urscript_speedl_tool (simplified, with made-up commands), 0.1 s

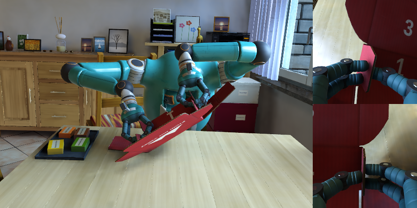R -43 376 982, 32 65 -69, -89 46 3, 0, tips 0 -10 130, 12 6 130, -12 4 130. L 143 241 971, 15 71 -68, -97 24 4, 0, tips 0 12 131, 12 -3 129, -12 -9 131. Base. Camera 422, 1 24 97, 100 -3 0

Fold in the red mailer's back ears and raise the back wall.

right: speedl(in_tool([0.003, -0.045, -0.004, -0.43, -0.02, -0.42]), a=5)
right: rq_move(255)
right: set_thumb([0.000, 0.000, 0.000])
right: set_index([0.000, 0.000, 0.000])
right: set_middle([0.000, 0.000, 0.000])
left: speedl(in_tool([-0.123, -0.108, 0.135, -0.25, -0.01, -0.25]), a=5)
left: rq_move(255)
left: set_thumb([0.000, 0.000, 0.000])
left: set_index([0.000, 0.000, 0.000])
left: set_middle([0.000, 0.000, 0.000])
set_base([0.000, 0.000, 0.00])
